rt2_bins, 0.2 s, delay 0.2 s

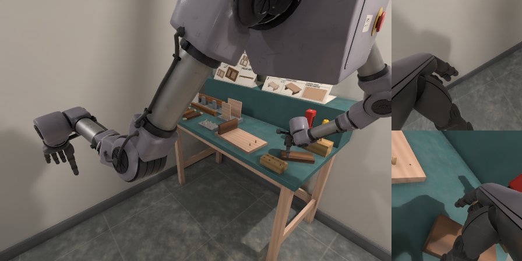R 163 -482 52, 1 -1 -100, 41 -91 1, 71, tips 15 -12 123, 26 103 125, 5 44 75, -11 40 66, -27 38 59. L 592 425 239, 0 0 -100, -100 0 0, 96, tips 15 12 123, 26 -105 124, 5 -106 125, -16 -106 122, -40 -102 103. Base. Camera -154 489 669, 65 -60 -47, -70 -72 -4

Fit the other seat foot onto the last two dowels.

0 127 130 117 128 128 126 95 128 136 130 128 122 129 128 128 128 128 128 128 128 128 128 128 128 128 128 128 128 0 128 128 128 128 128 128 128 128 128 128 128 128 128 128 128 128 128 128
